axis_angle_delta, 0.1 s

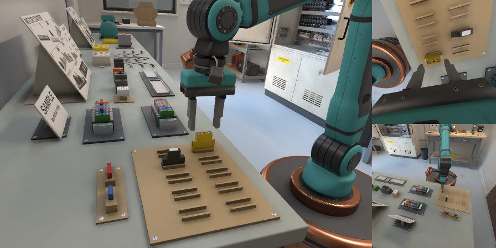R 688 35 70, 0 0 -100, 99 -16 0, 50. Camera 973 490 312, -42 -80 -42, -90 44 5

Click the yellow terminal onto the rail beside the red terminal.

position: 0.0 -0.2 0.0; rotation: 0.97 0.24 0.09 0.1
